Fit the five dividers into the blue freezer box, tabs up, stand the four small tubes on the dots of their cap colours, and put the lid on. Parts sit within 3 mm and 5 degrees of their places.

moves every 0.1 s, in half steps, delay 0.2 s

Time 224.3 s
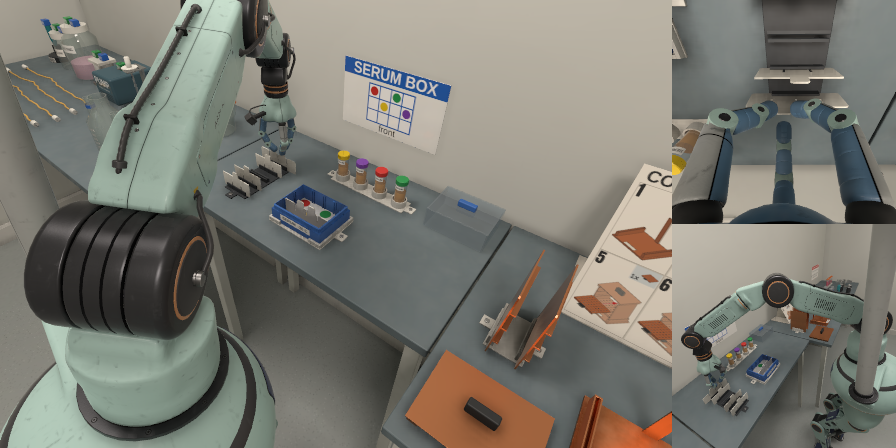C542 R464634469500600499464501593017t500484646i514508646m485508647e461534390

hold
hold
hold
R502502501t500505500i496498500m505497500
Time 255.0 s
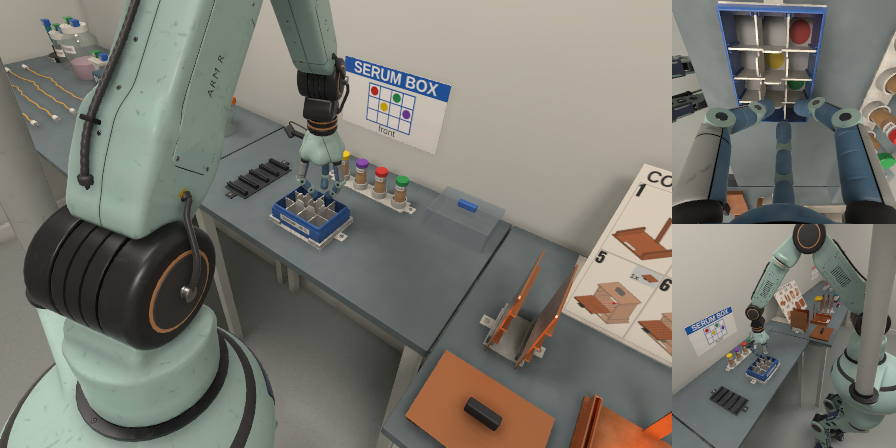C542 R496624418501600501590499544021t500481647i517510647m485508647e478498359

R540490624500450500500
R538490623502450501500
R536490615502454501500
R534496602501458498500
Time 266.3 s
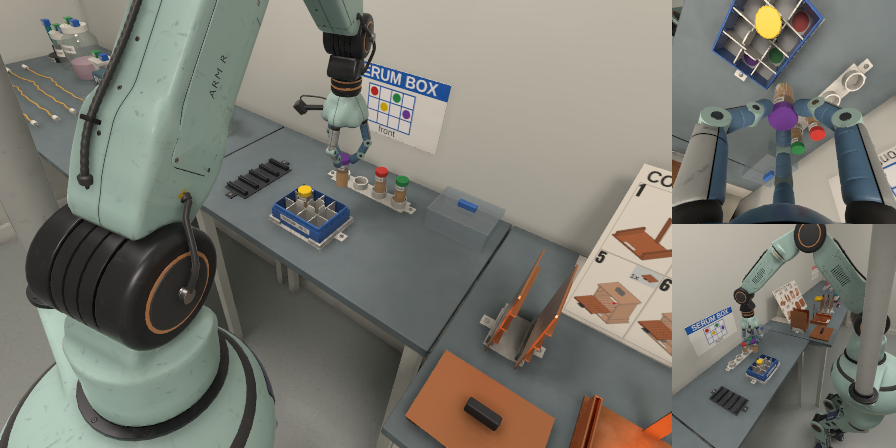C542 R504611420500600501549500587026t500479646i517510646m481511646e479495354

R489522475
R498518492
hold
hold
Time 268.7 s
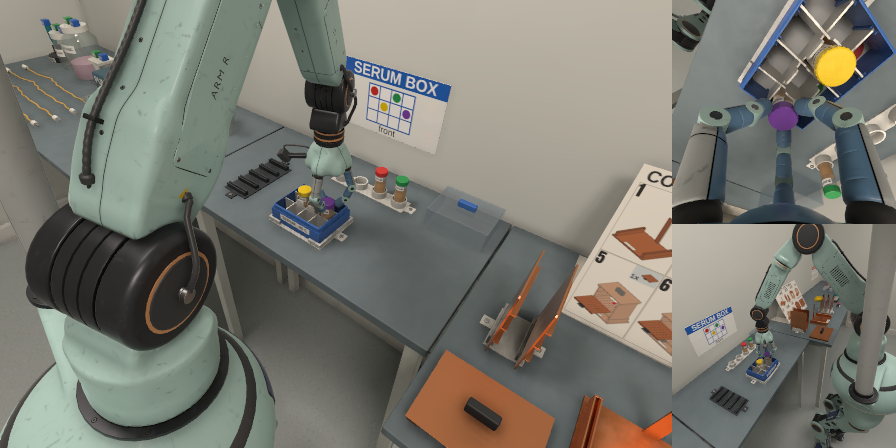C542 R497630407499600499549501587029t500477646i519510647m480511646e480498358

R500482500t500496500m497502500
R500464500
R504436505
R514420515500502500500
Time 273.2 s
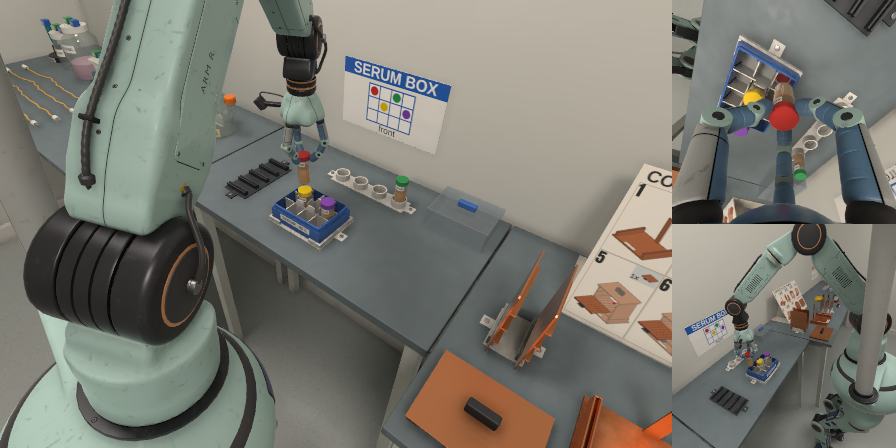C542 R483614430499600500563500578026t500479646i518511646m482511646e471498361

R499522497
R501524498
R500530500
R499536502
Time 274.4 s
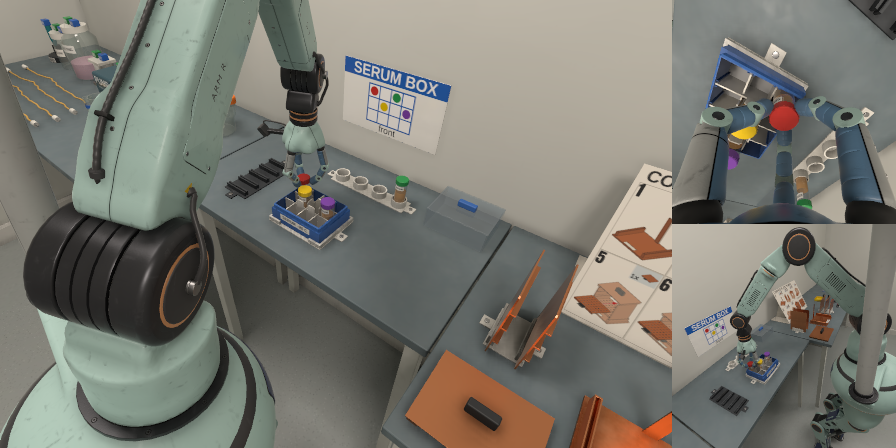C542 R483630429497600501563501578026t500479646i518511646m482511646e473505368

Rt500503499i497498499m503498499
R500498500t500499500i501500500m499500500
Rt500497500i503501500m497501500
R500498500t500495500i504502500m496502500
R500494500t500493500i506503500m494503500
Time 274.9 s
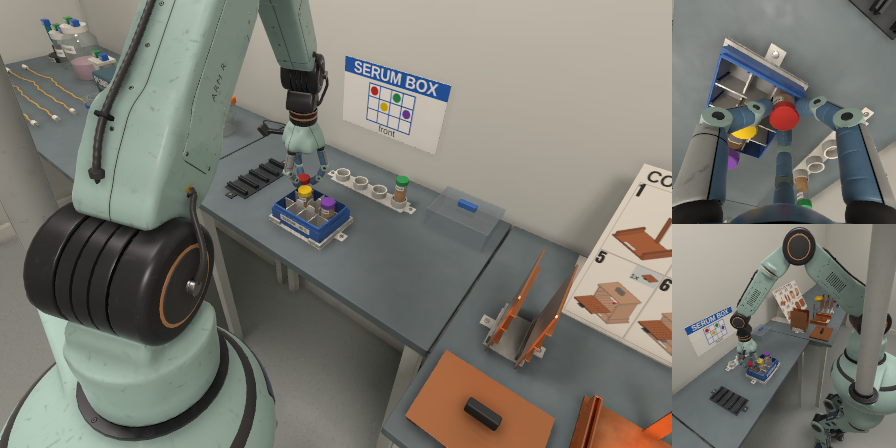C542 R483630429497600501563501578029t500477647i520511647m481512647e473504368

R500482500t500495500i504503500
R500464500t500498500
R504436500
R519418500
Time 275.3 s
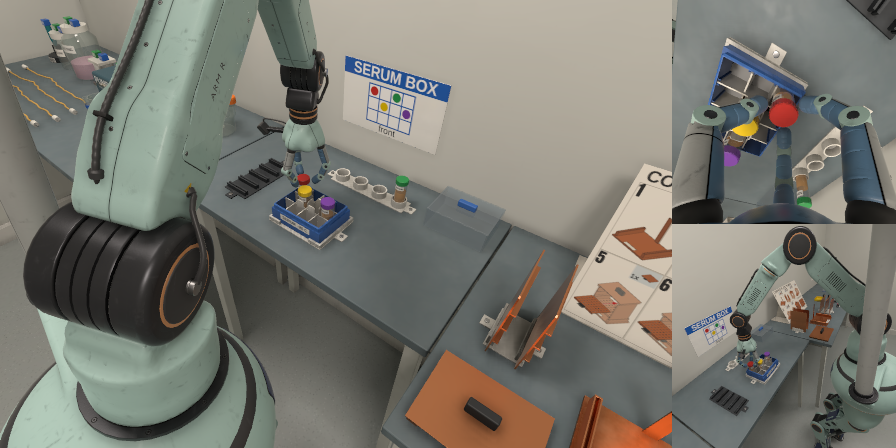C542 R483628429497600501563501578040t500471647i524514647m476514647e473504367

R562446502
R605490504498500499500
R627514506
R627518506499500497500
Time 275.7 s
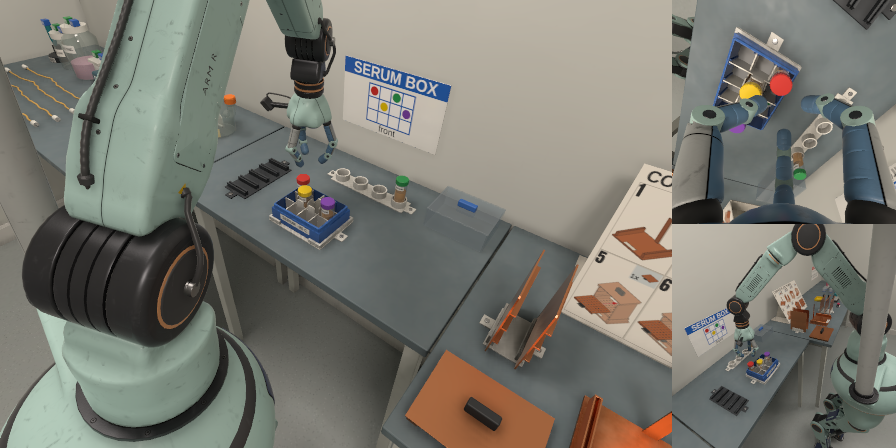C542 R489614429498600502563500578042t500471647i525515647m475515647e474498361

R623518504
R625518505499500497500
R623518504
R612518504499502497500
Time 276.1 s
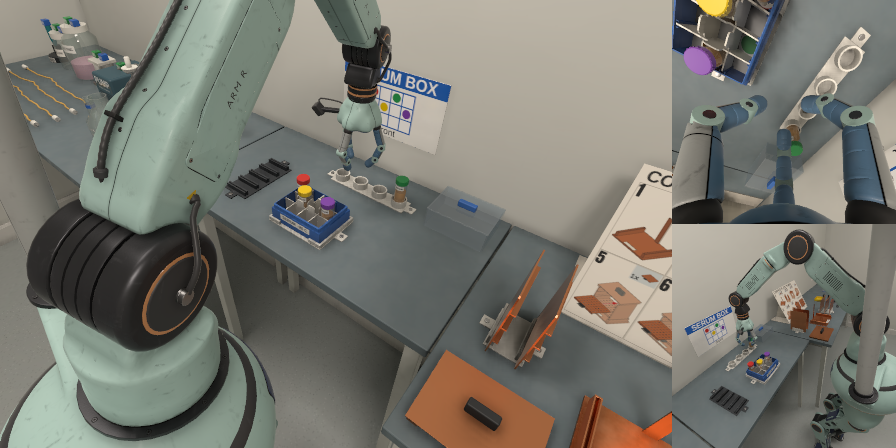C542 R516617430498600501563501578042t500471647i525515647m475515647e486506364

R580526503
R546536502499500497500
R518534501
R503528502
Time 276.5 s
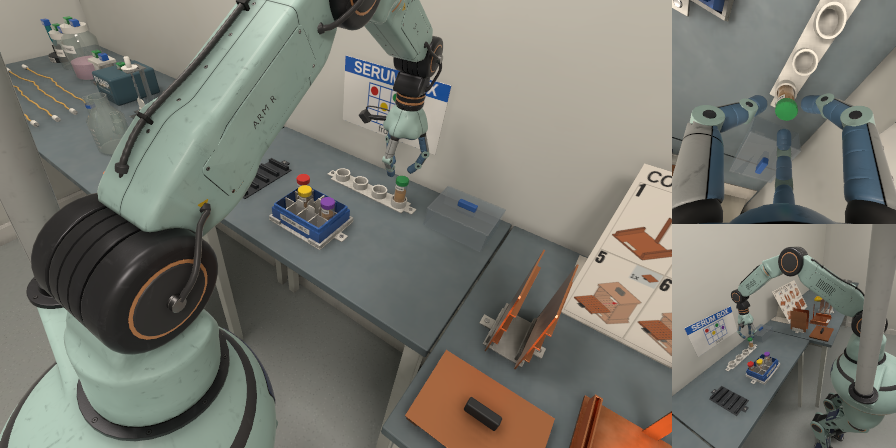C542 R541623431499600500563501577042t500471647i525515647m475515647e499520368

R500526500
R500522500
R500514500
hold
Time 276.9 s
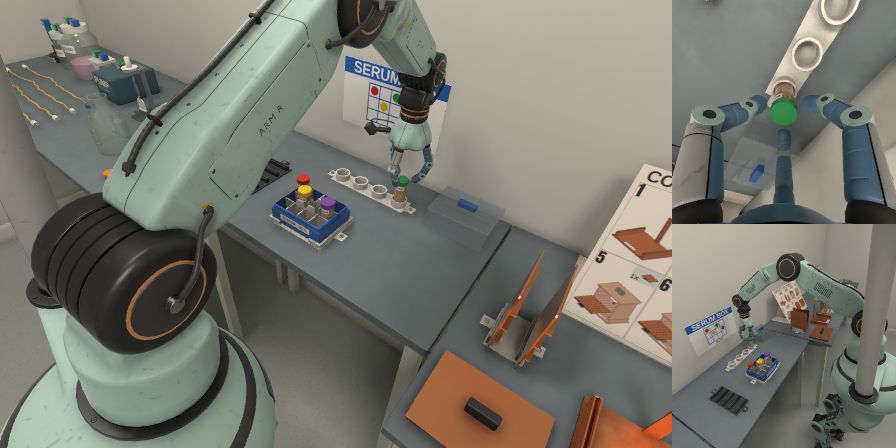C542 R542629431500600500563501578042t500471647i525515647m475515647e500523369

hold
hold
Rt500505500i496497500m505497500
R500502500
Rt500505500i496497500m505497500
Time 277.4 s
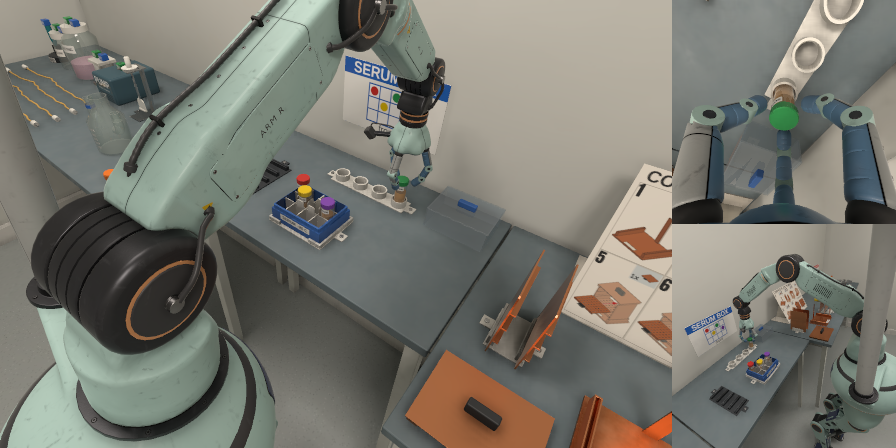C542 R542631431500600500563500578042t500471647i525515647m475515647e500523369

Rt500505500i495497500m505497500
Rt500505500i495497500m505497500
Rt500505500i495497500m505497500
Rt500503498i497498498m504497497
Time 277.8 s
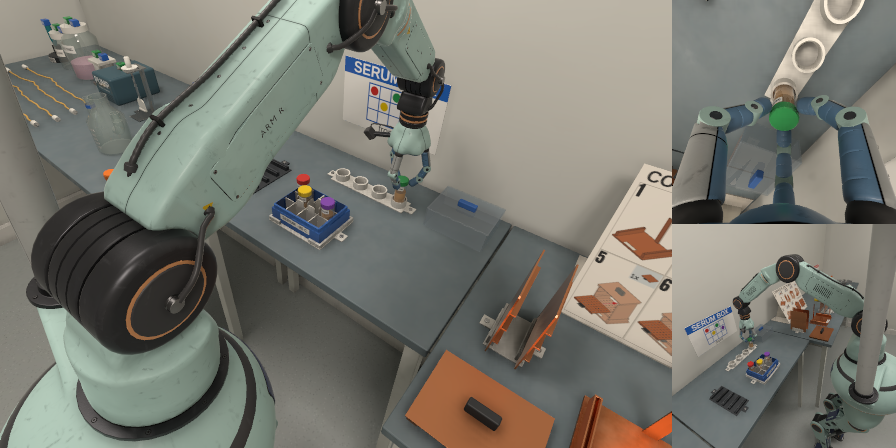C542 R542631431500600500563500578030t500478647i520511647m480511647e500523369

R500498500t500506497i492495496m509495495
R500482500t500510495i487493493m513492492
R500458500
R496422500
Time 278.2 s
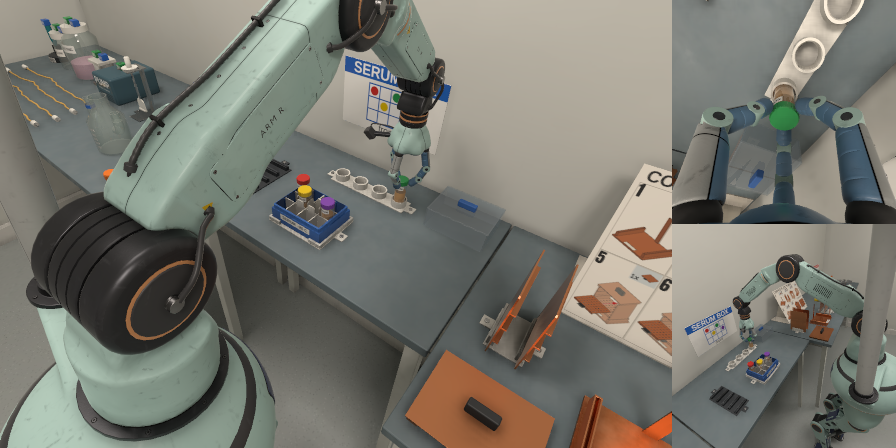C542 R542630431500600500563500578027t500479647i519511647m482511647e500523369

R484398495m512493494
R439422482
R392466470
R369490466
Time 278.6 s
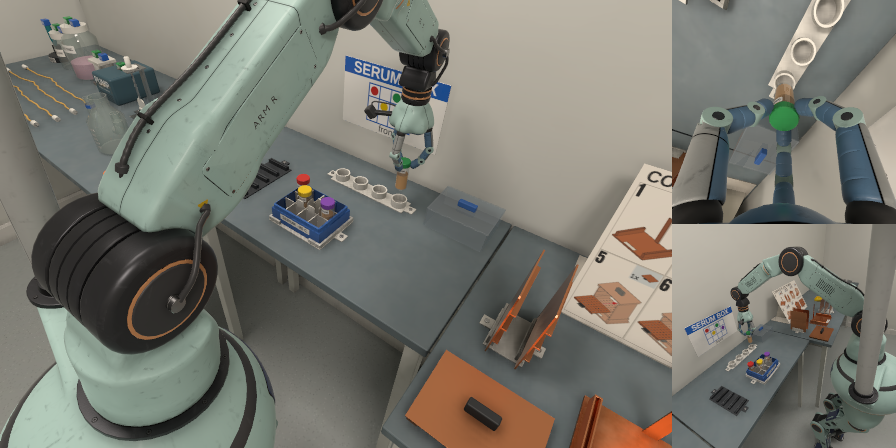C542 R541615431500600500563500578026t500479646i519511646m482510646e497515365

R364498463501500503500
R371500462
R383504465
R422516479
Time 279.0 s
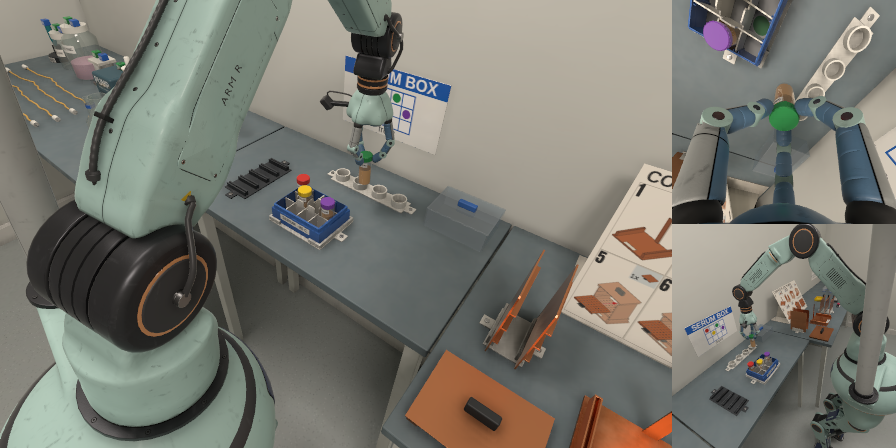C542 R511611423500600501563500578026t500479646i519511646m482510646e480496356

R460524490
R485518498
hold
hold
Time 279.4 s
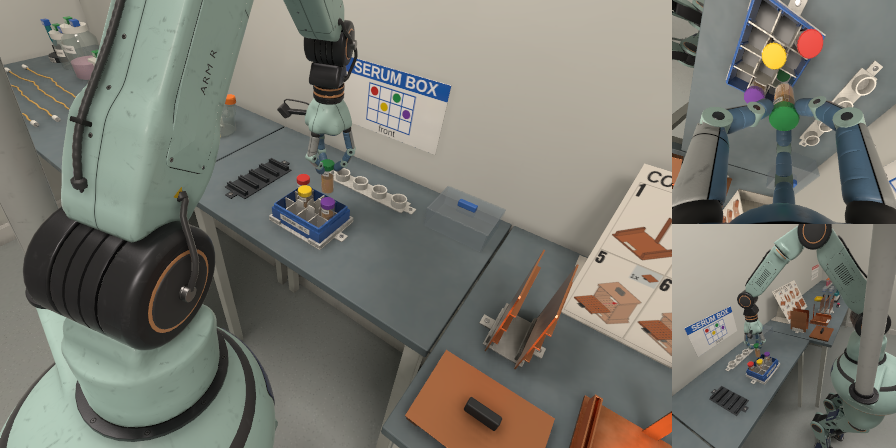C542 R496613419499600501563500578026t500479646i519511646m482510646e476494355

hold
R501506498499500502500
R501514498498500503500
R502520501
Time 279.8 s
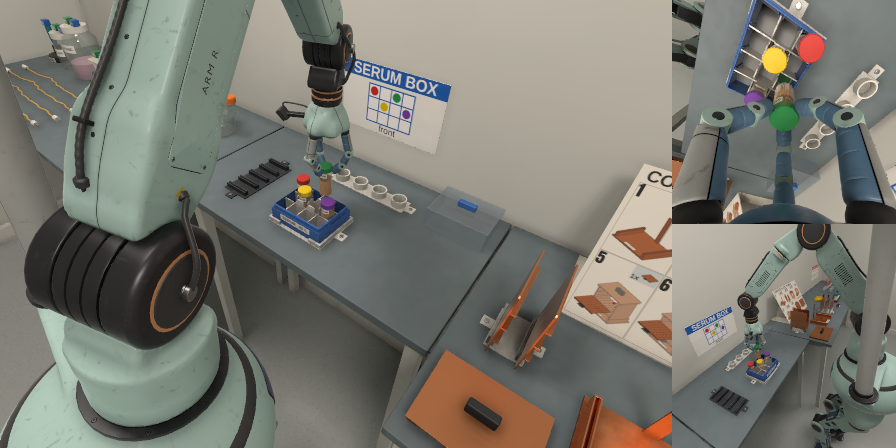C542 R496614419499600500563500578026t500479646i519511646m482510646e476495356

R501524503
R499530502
R500536500
R500540500
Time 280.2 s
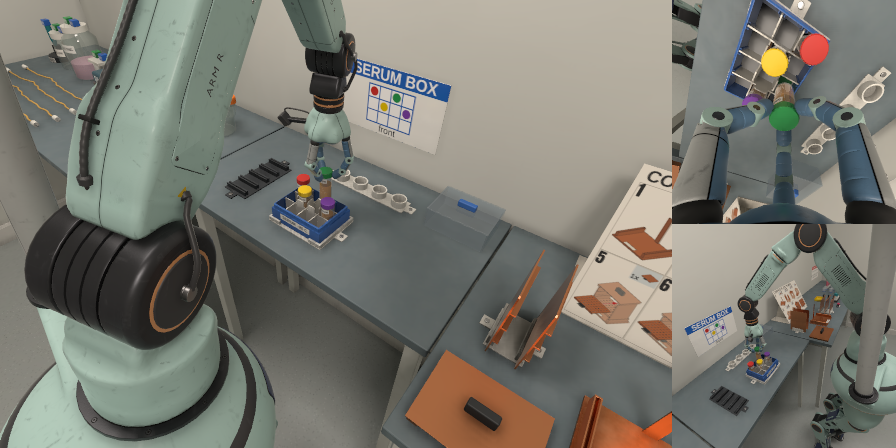C542 R496619419497600500563502578026t500479646i519511646m482510646e478497359

R500538500
R498532499
R500524500
R500512500
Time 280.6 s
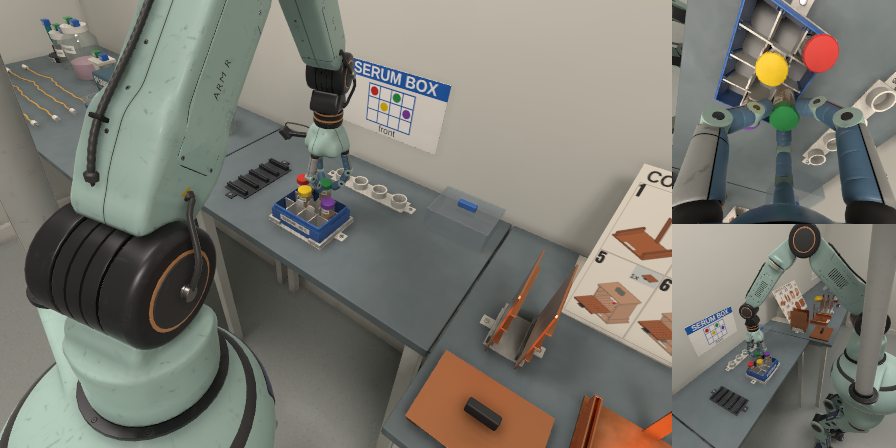C542 R496627419497600499563502578026t500479646i519511646m482510646e479501362

hold
Rt500510496i488492494m511493495
hold
Rt500508497i491494496m509495497
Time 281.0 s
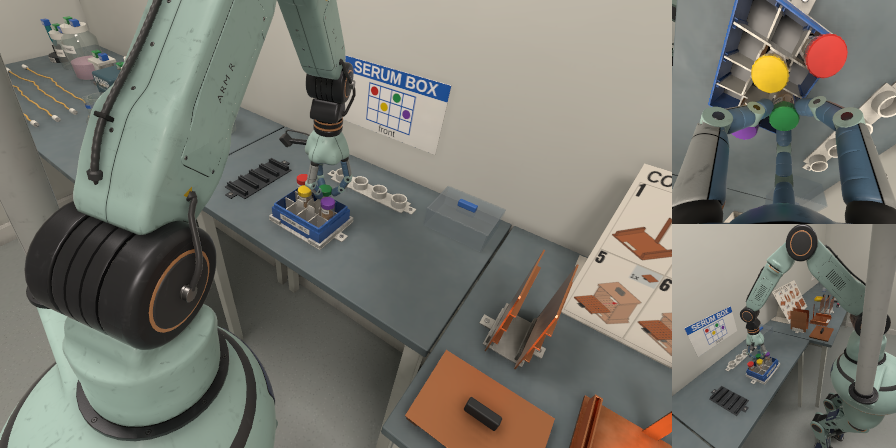C542 R496630419497600500563502578026t500479646i519511646m482510646e480502363

Rt500503499i497498499m503498499
R500498500t500499500i501501500m499500500
Rt500497500i503502500m497501500
R500498500t500495500i504503500m496502500
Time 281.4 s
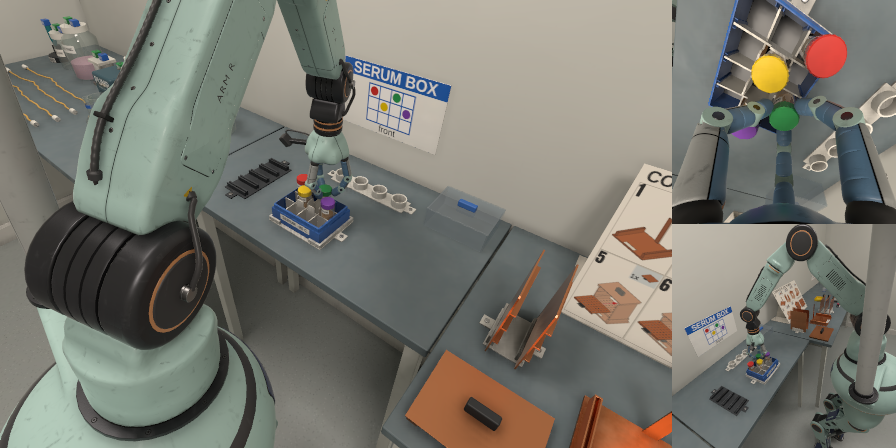C542 R496630419497600500563502578027t500479647i519510647m481511647e480502363

R500496500t500493500i505503500m494503500
R500494500t500495500m496503500
R500482500t500498500
R501464498
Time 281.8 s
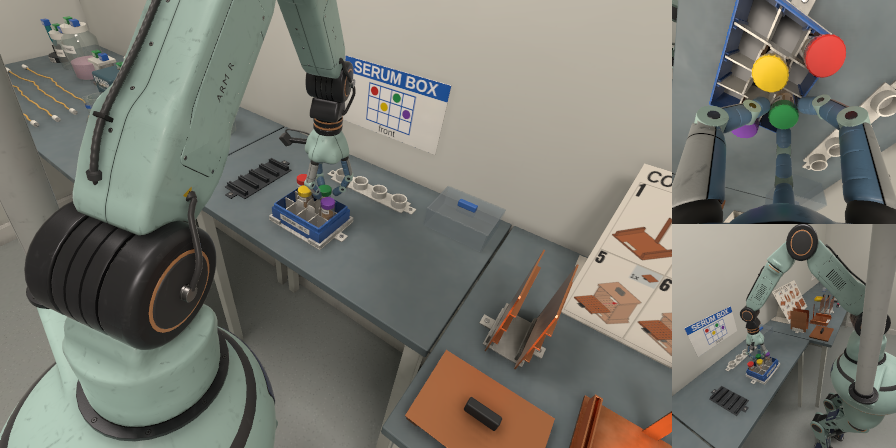C542 R496629419497600500563502578036t500474647i523513647m478513647e479502363

R508434498
R523418497500504500500
R567446493500510500500
R608488490500516500500
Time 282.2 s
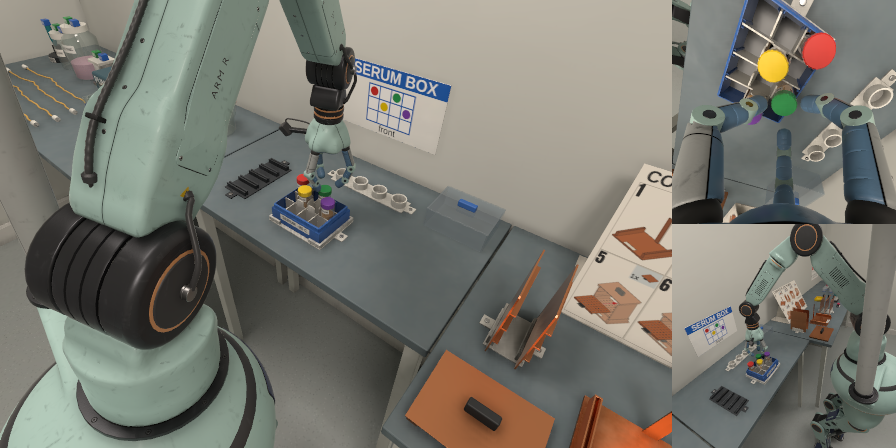C542 R497621419498600500563502578042t500471647i525514647m475515647e478498359

R630510489498520499500
R633512489499520497500
R629514487499520497500
R629514487499520497500
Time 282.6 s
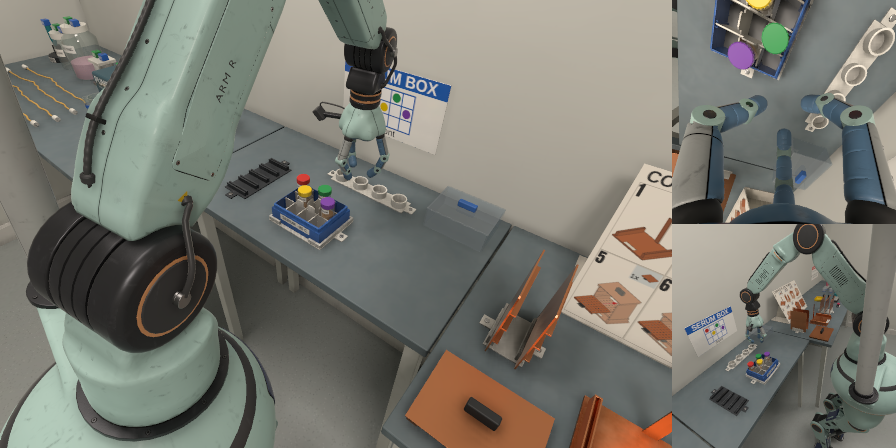C542 R521615416498600500573502569042t500471647i525514647m475515647e489501356

R631514488501520498500
R630512489501520498500
R630512489499518497500
R628514488499518497500
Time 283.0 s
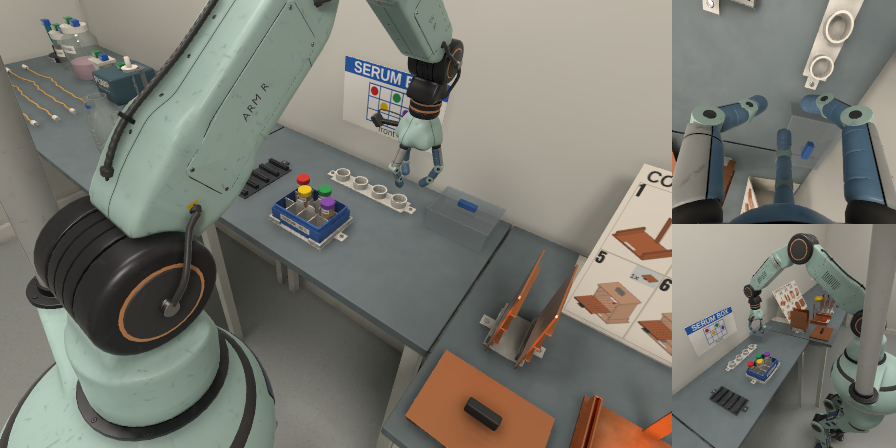C542 R546618414498600500581502558042t500471647i525514647m475515647e499508357

R621516489499518497500
R607516489500516496500
R571522494500512496500
R532526498501506498500
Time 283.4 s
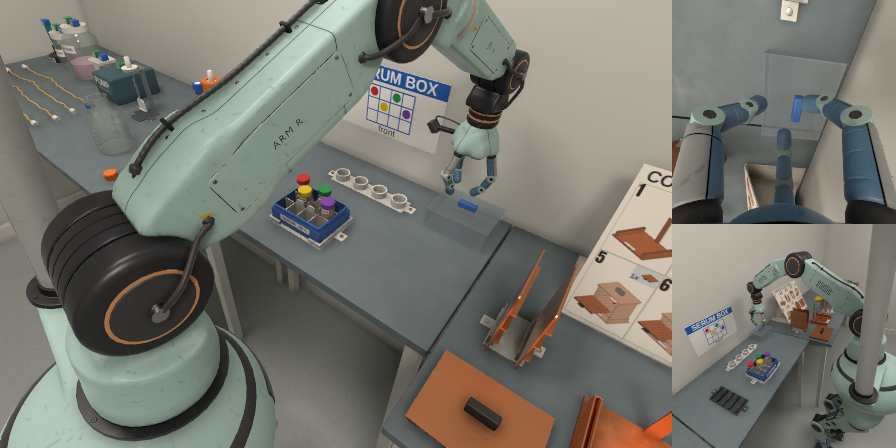C542 R574620411498600500589502546042t500471647i525514647m475515647e514525358

R509518501
hold
hold
hold
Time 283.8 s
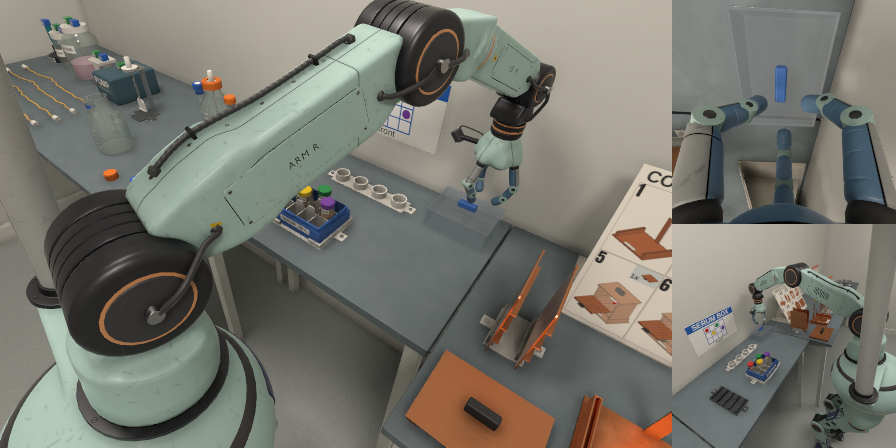C542 R584625410499600500591501541042t500471647i525514647m475515647e520535358

R497502501500502500500t500505500i495497500m505497500
R493504500500504500500
R492510502500504500500t500505500m505497500
R492516502500504500500t500503499i497498499m503498499
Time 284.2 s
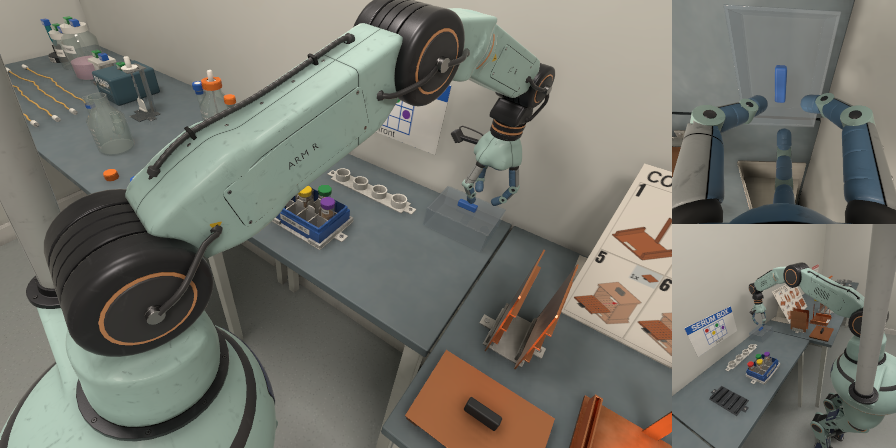C542 R583625410500600500591500541040t500472647i525514647m476514647e519534358

R492524502500504500500t500506498i493496497m507496497
R492526502500504500500t500501500i499499500m501499500
R495526501
R498522499
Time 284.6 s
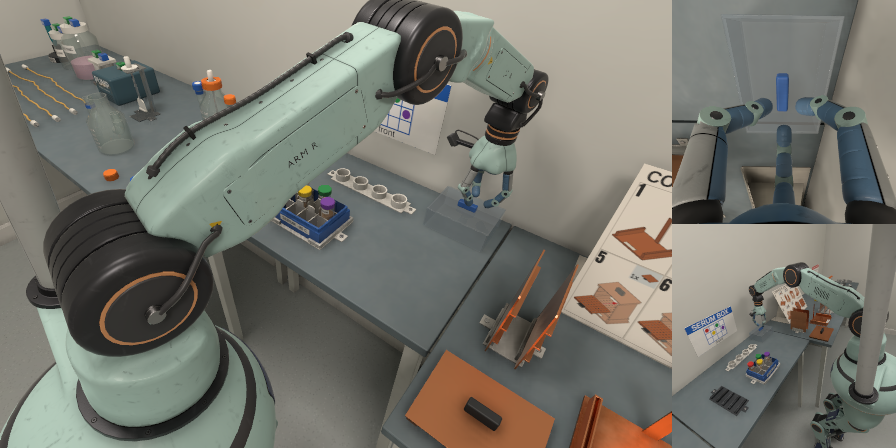C542 R582629410500600500593500538027t500478646i519511646m481511646e519534359

R500512500
R500504500
hold
hold
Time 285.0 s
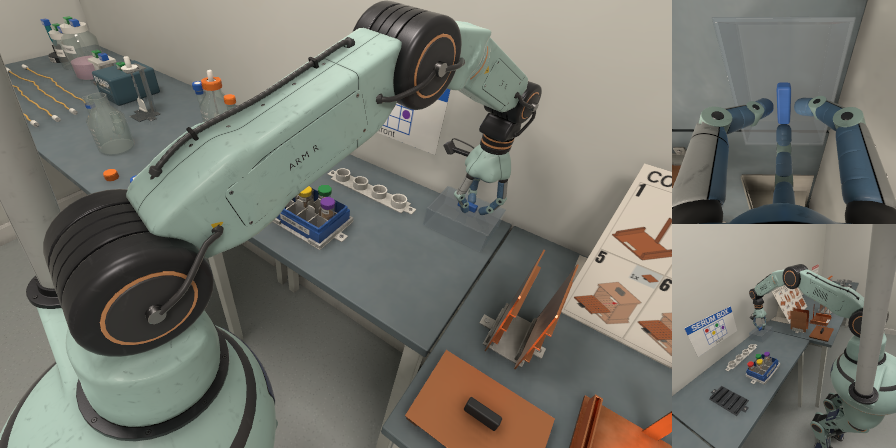C542 R581633410500600500593500537027t500478647i519511647m482511647e519536359

Rt500505500i496498500m505497500
R500502500
Rt500505500i495498500
Rt500505500i495498500m505497500
Rt500505500i495498500m505497500
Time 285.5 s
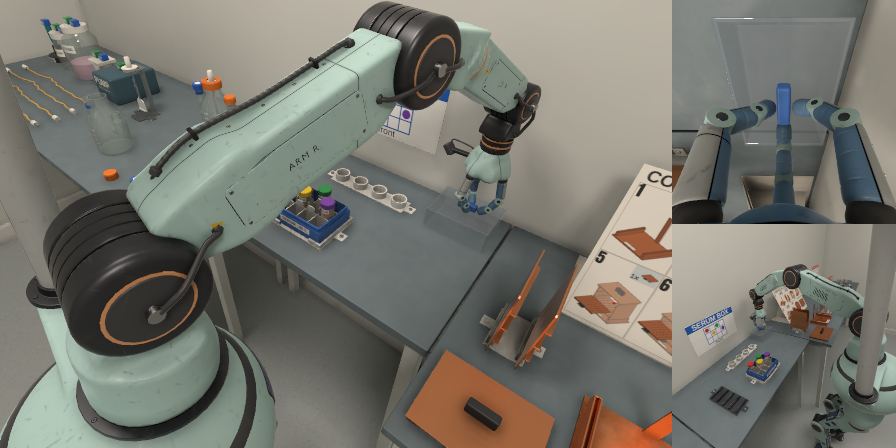C542 R581633410500600500593500537020t500482647i516509647m485509647e519536359

Rt500501500i495497500m503498500
Rt500504498i495497497m505497497
R500498500t500510495i487492492m512493492
R500484500t500517491i481488486m520489486
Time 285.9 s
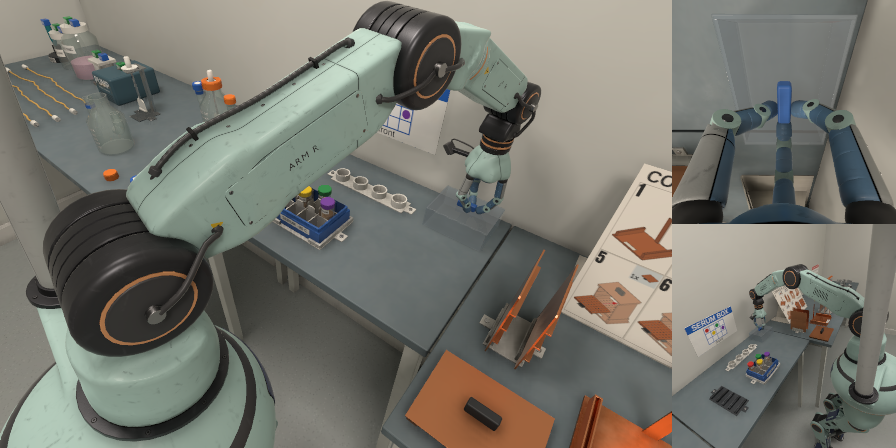C542 R581633410500600500593500537014t500484647i513508648m488507648e519536359

R493462500t500518490i480487486m520489486
R461444500m518490488
R425434501
R394442502502500501500t500516491
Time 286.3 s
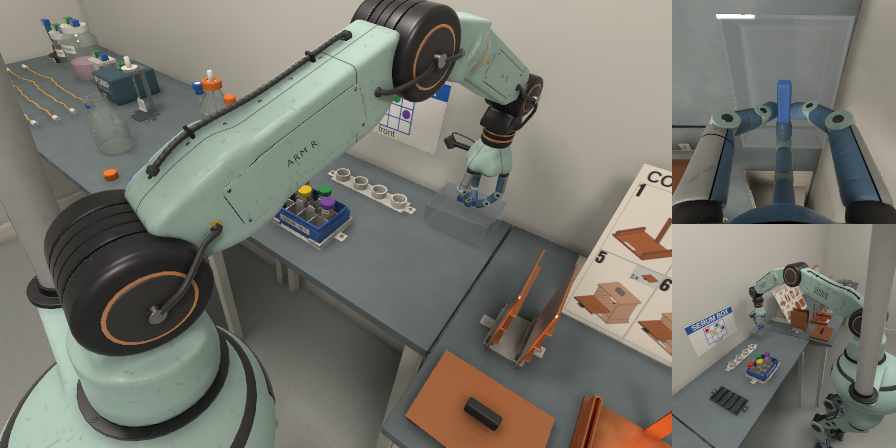C542 R579628410500600500593500537010t500486646i511508646m490505645e518533359

R372458503
R365464503500500504500
R363464502500502504500
R365466503502502504500
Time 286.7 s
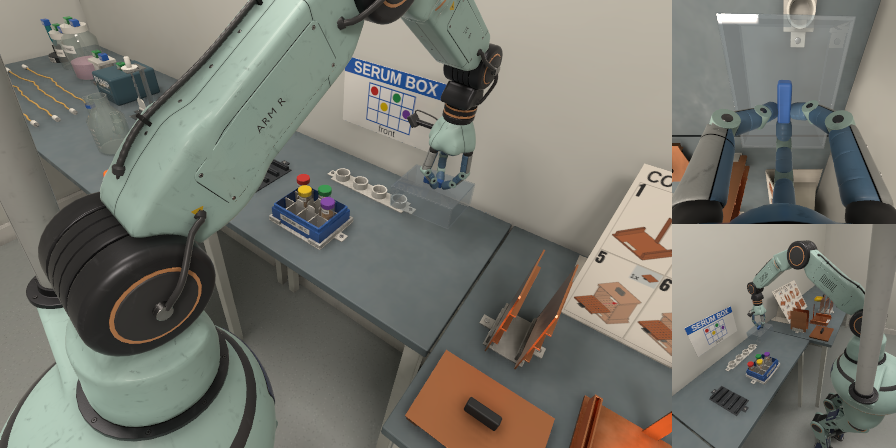C542 R555617411500600501593500537010t500486646i511508646m490505645e505512356

R365466503i482486487m517490489
R365464503500500504500
R365464503500500504500
R368466503501500505500
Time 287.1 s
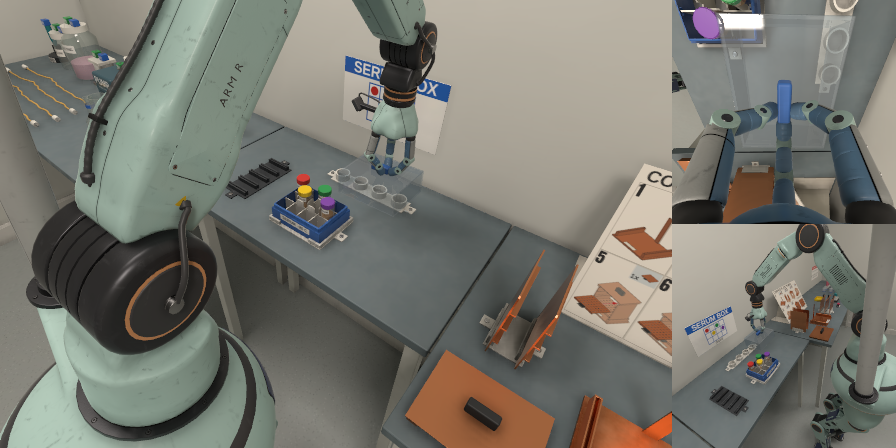C542 R525609412498600503593501536010t500486646i511508646m490505645e489497351

R374470504
R397494504
R428520503501500503500i482485487m516491490
R463536503
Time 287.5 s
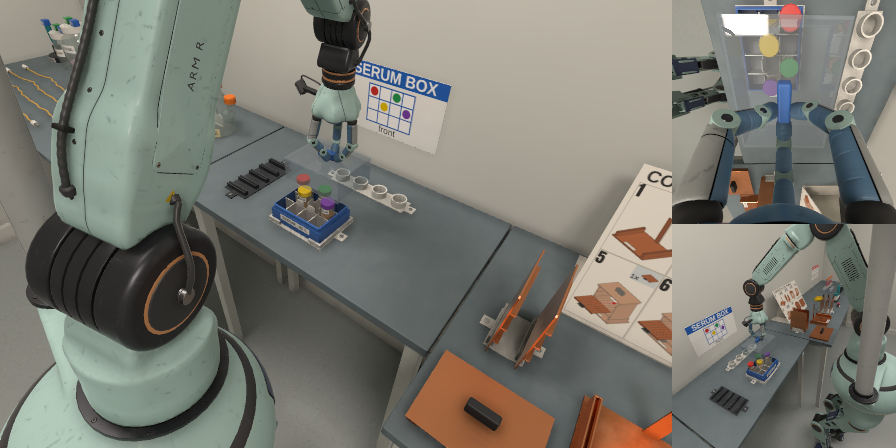C542 R495603412497600503593502536010t500486646i511507646m491505645e474487345

R488536500
R498522499
R500508500
hold
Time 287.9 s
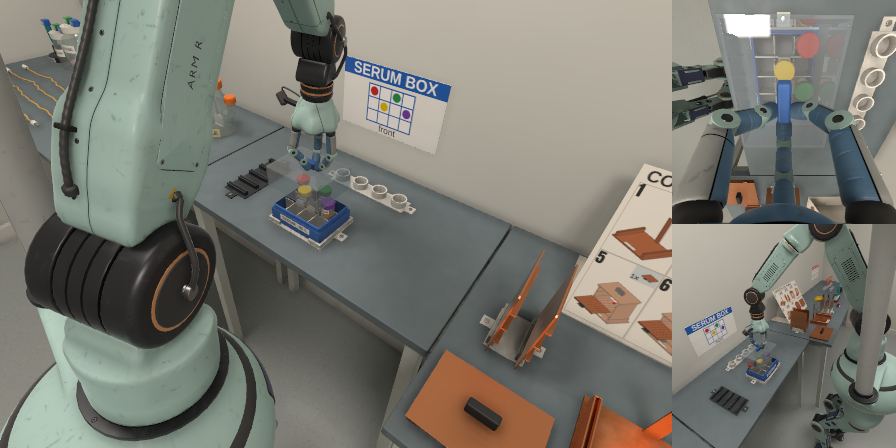C542 R490610413496600504593503536010t500486646i512507646m491505645e473489348

hold
R504506498502500504500t500517490i482484486
R505516496504498505500
R504524498
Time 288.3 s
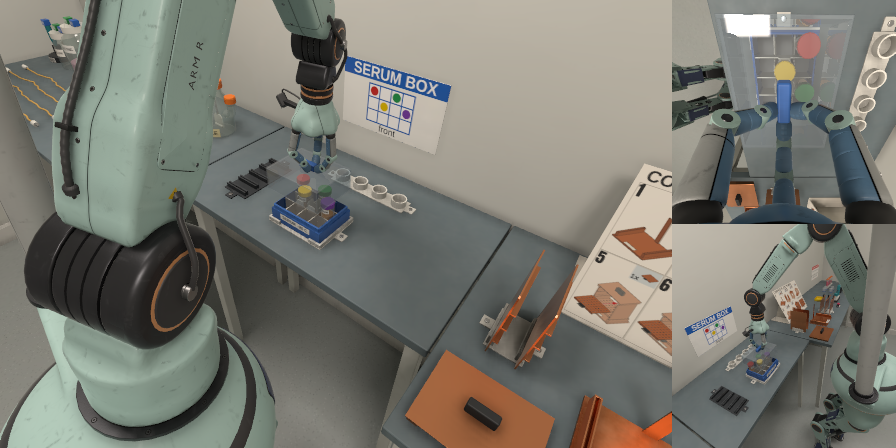C542 R490610412494600504593504536010t500486646i512507646m491505645e474489348

R503530499
R500534500
R499532502
R499526502
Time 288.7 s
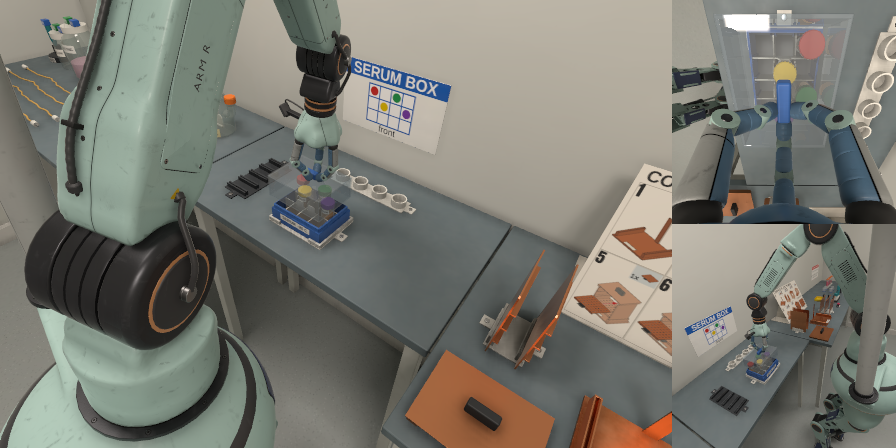C542 R490617412493600505593504537010t500486646i512507646m491505645e476491351

R500520500
R500514500i483483486m515491491
R500514500
R498514499
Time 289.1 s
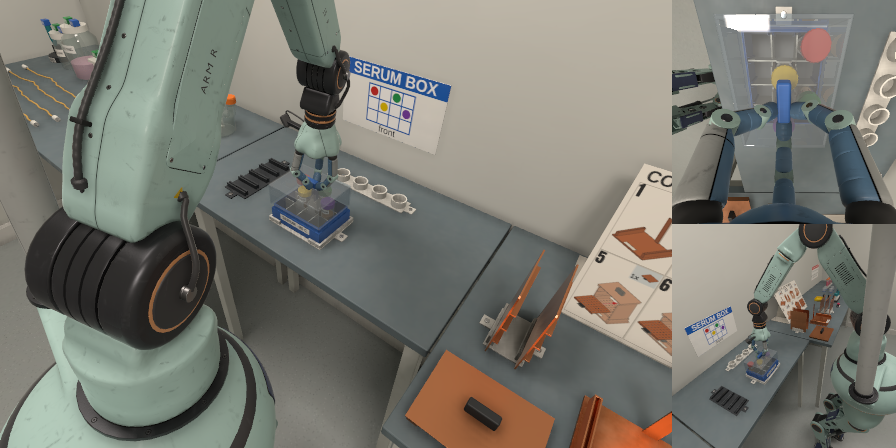C542 R490621412493600505593504537010t500486646i512507646m491505645e476493353

R500514500
R500508500
hold
hold
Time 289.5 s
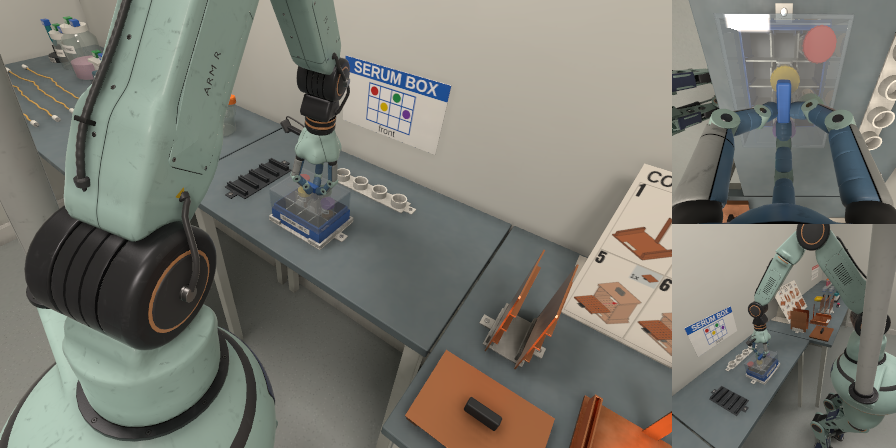C542 R491624412493600505593504537009t500486646i512506646m491505645e477495355

Rt500509496i491491494m507496496
R499502502t500499500i499500500m501500500
Rt500498500i502501500m498501500
R497500501t500496500i504502500m497502500
Rt500490500i510505500m489507501
R500496500t500476500i522512500m476514501
R500488500t500481500i518510500m473516500
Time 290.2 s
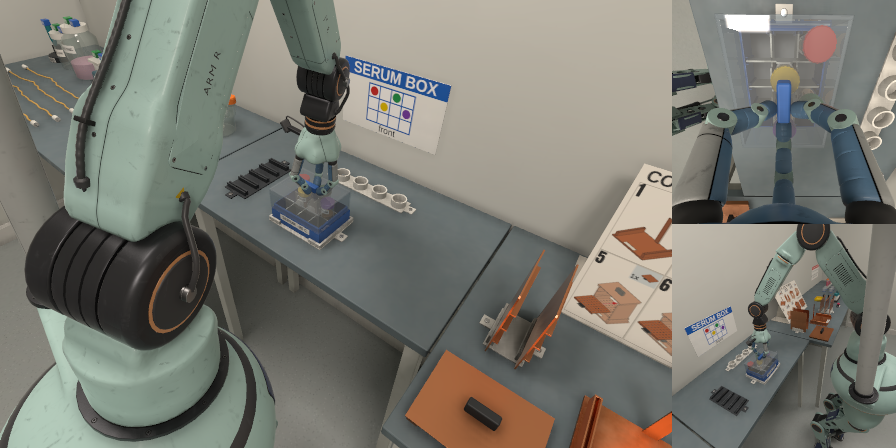C542 R490624412493600505593504537016t500482646i515509646m488506645e477495355

R500474500t500489500i512507500m475515499
R500446500i503502500m492504500
R501420498m502499501
R501410498m507496501
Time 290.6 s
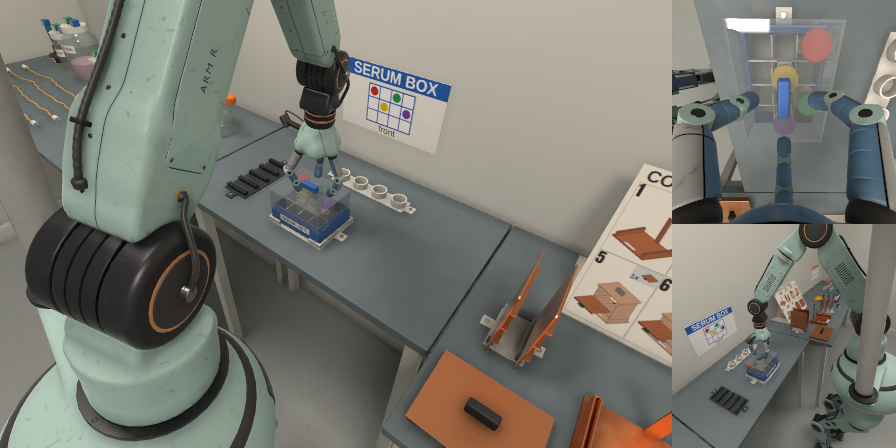C542 R490619412493600505593504537064t500462646i533519646m462522645e476493353

R500412500
R500434500
R500460500
R499482502
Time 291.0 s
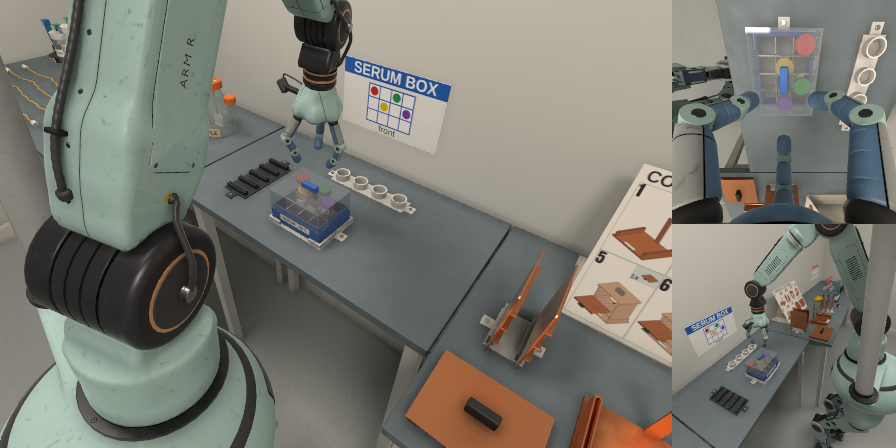C542 R490601412494600506593504537059t500463647i532519646m467519646e472486343

hold
R502500501
hold
hold
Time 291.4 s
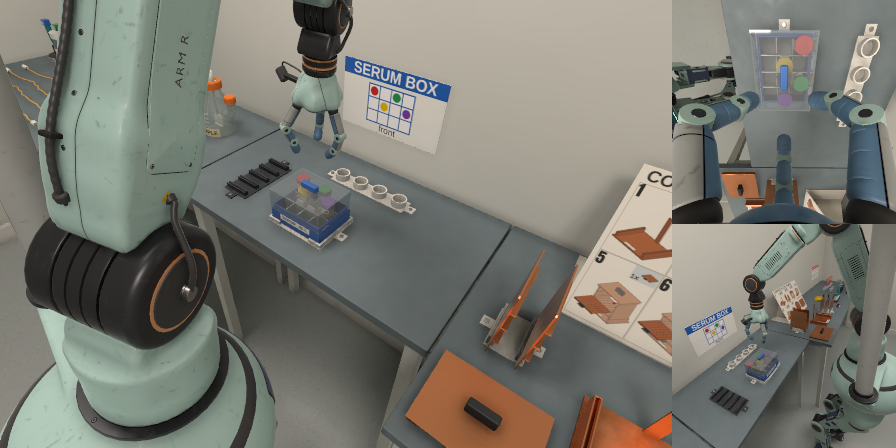C542 R490597412493600505593504537059t500463647i532519646m467519646e471485341

hold
hold
hold
hold
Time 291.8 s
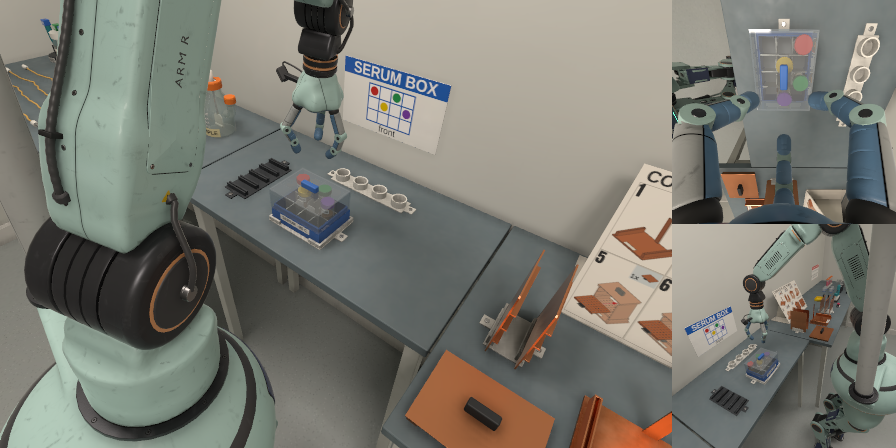C542 R490597412493600505593504537059t500463647i532519646m467519646e471485341

hold
hold
hold
hold
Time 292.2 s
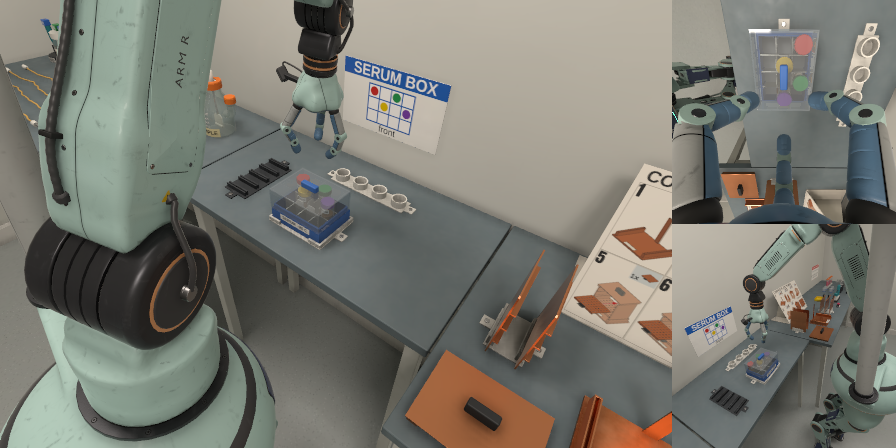C542 R490597412493600505593504537059t500463647i532519646m467519646e471485341

done
